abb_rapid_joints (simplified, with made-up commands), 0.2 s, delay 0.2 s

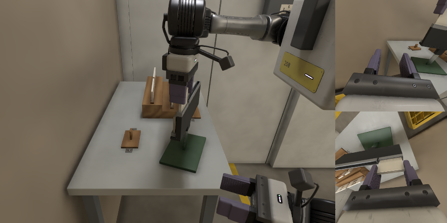R joints 93 -7 -82 77 91 -98 -76, 475 156 257, 0 -1 -100, 35 94 0, 57. L joints -30 37 20 131 82 -16 141, 399 367 143, 94 -35 1, -35 -94 0, 48. Torso joints 321. Base. Camera 523 624 474, -3 -87 -50, -100 2 2
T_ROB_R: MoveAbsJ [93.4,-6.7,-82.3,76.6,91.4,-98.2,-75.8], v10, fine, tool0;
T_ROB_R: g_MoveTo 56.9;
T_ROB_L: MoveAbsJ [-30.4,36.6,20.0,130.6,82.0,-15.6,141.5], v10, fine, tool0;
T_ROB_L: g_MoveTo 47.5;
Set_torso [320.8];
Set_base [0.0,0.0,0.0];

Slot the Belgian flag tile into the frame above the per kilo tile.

T_ROB_R: MoveAbsJ [94.3,-6.8,-82.5,76.3,92.2,-98.1,-75.9], v40, fine, tool0;
T_ROB_R: g_MoveTo 72.3;
T_ROB_L: MoveAbsJ [-30.4,36.6,19.9,130.5,82.2,-15.5,141.2], v10, fine, tool0;
Set_torso [321.7];
